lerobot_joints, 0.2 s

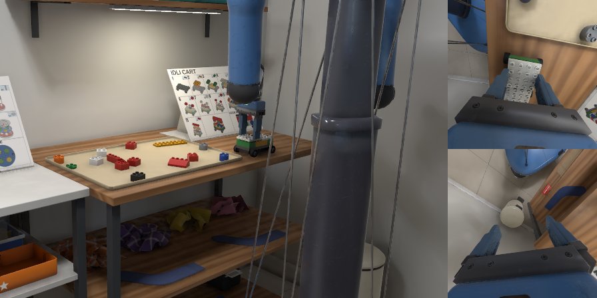R joints 20 -14 122 0 -108 0, 325 -304 115, 0 0 -100, 34 94 0, 94. L joints -28 5 94 0 -99 -38, 424 31 74, 0 0 -100, 91 40 0, 57. Torso joints 815. Base. Camera -1282 786 487, 90 -35 -25, -35 -94 4
{"right_j1.pos": 19.8, "right_j2.pos": -14.2, "right_j3.pos": 121.7, "right_j4.pos": 0.1, "right_j5.pos": -107.5, "right_j6.pos": -0.1, "right_grip.pos": 100, "left_j1.pos": -28.3, "left_j2.pos": 5.2, "left_j3.pos": 94.4, "left_j4.pos": -0.1, "left_j5.pos": -99.3, "left_j6.pos": -37.9, "left_grip.pos": 60, "t1.pos": 815.3, "forward.pos": 0.0, "left.pos": 0.0, "turn_left.pos": 0.0}

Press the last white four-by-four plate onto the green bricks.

{"right_j1.pos": 19.8, "right_j2.pos": -14.2, "right_j3.pos": 121.6, "right_j4.pos": 0.1, "right_j5.pos": -107.5, "right_j6.pos": -0.1, "right_grip.pos": 100, "left_j1.pos": -28.4, "left_j2.pos": 5.0, "left_j3.pos": 94.2, "left_j4.pos": -0.1, "left_j5.pos": -98.9, "left_j6.pos": -37.8, "left_grip.pos": 50, "t1.pos": 815.1, "forward.pos": -0.1, "left.pos": 0.0, "turn_left.pos": 0.0}
